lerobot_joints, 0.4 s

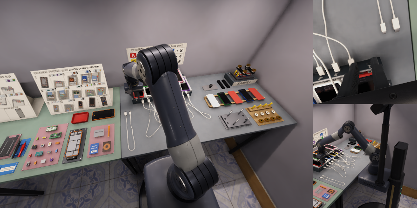R joints -19 50 70 0 61 17, 568 172 115, -1 0 -100, -3 100 0, 23. Torso joints 567. Base. Head -11 52. Camera 15 140 735, 60 -12 -79, -19 -98 0
{"j1.pos": -18.5, "j2.pos": 49.8, "j3.pos": 69.5, "j4.pos": 0.2, "j5.pos": 61.1, "j6.pos": 16.7, "grip.pos": 21, "t1.pos": 566.7, "forward.pos": 0.0, "left.pos": 0.0, "turn_left.pos": 0.0, "pan.pos": -10.9, "tilt.pos": 52.1}

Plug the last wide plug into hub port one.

{"j1.pos": -27.4, "j2.pos": 53.9, "j3.pos": 71.6, "j4.pos": 0.3, "j5.pos": 55.0, "j6.pos": 24.4, "grip.pos": 21, "t1.pos": 566.8, "forward.pos": 0.2, "left.pos": 0.0, "turn_left.pos": 0.0, "pan.pos": -10.9, "tilt.pos": 52.0}
